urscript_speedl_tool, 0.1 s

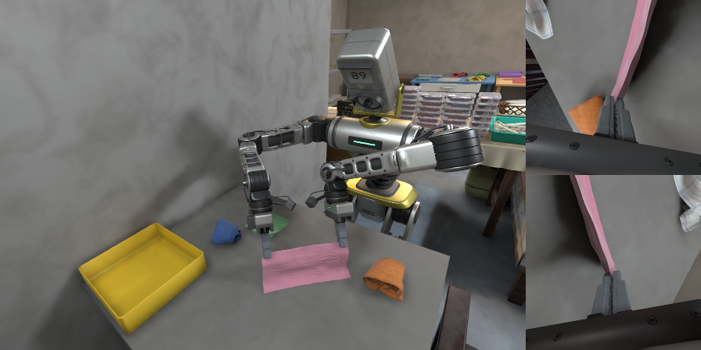R -33 533 548, 5 89 -44, 11 -45 -89, 2. L 187 534 574, 5 90 -44, -11 44 89, 2. Base. Camera 637, -4 45 89, 100 8 0

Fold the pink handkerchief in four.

speedl(in_tool([0.001, -0.068, 0.014, -0.06, 0.03, 0.02]), a=5) # right
rq_move(247) # right
speedl(in_tool([0.000, 0.067, 0.014, 0.09, -0.03, 0.02]), a=5) # left
rq_move(247) # left
set_base([0.000, 0.000, 0.00])
